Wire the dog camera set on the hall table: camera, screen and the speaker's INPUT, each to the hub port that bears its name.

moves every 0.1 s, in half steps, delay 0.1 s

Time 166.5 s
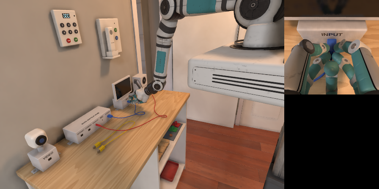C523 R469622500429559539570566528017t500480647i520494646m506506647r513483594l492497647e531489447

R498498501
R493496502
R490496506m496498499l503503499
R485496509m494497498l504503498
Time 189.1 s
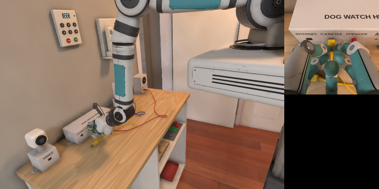C523 R426621421429559539570566528019t500482646i517495646m507510647r513483594l488496646e493485392

Rm496495498l505502499
Rm493493496l508504497
Rm491490495l510505496
Rm489489493l512506494
Rm488487490l514507491
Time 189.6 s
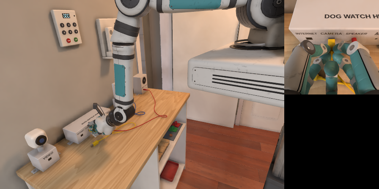C523 R426621421429559539570566528016t500482646i517495646m506507648r513483594l492497647e493485392

Rm487487488
hold
R497498503
R495500505
R490500506
R485496509
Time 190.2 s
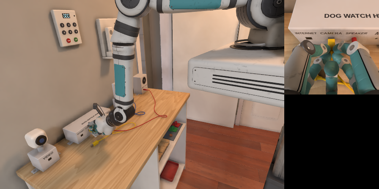C523 R426622421429559539570565528016t500482646i517495646m505507648r513483594l492497647e492485392

R483494510m498497497l503501497
R479494511m497496496l504501496
R476494513m498494495l506500495
R478494513m496490493l510500493
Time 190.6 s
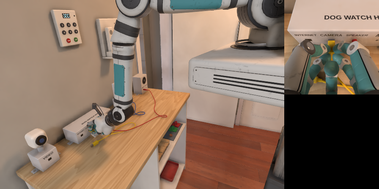C523 R424621422429559539570565528017t500482646i517495646m505509647r513483594l490498647e493486392

R478494513m495487491l514500492
R474492514m495483490l517500492
R471492515
hold
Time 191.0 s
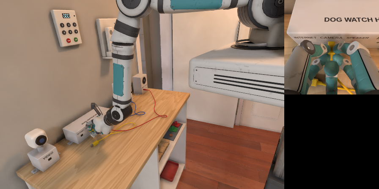C523 R424622422430560538571565528017t500482646i517495646m505509646r513483594l489498646e493485393

R476492513
R485494509
R495494505
R501494502
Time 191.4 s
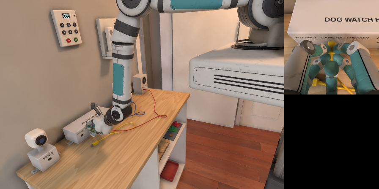C523 R424621422430560538571565528017t500482646i517495646m506509646r513483594l491498646e493485392

R502494500
R502492500m495498499l505504497
R502492500m492498499l507507496
Rt500501500m489498498l509510494
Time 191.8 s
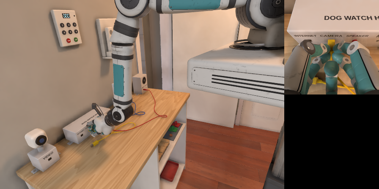C523 R424622422429559539570565528016t500482646i517494646m507505646r513483594l492495647e492485392

Rm488496496l512511492
Rt500500501m487494494l515511490
Rm488491491l517510488
Rt500503500i496501500m503510501l489500501
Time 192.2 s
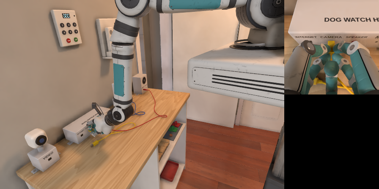C523 R424621422429559539570566528016t500482646i517495646m504508648r513483594l490499648e493485392

Rl490499501
Rm504510501l490499501
Rm507508500l491496500
Rt500501500m507503499l495495499
